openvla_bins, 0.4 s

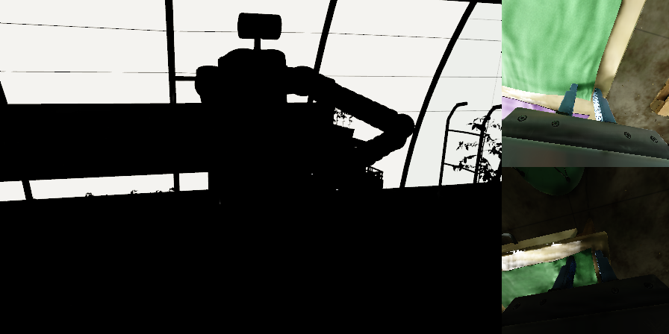R 304 132 1498, -5 97 22, 97 0 22, 38. L 355 183 1281, -4 97 22, 97 -1 23, 30. Base. Camera 1282, 1 -97 -23

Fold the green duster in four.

124 128 127 127 127 131 48 124 128 127 128 129 131 40 128 128 128
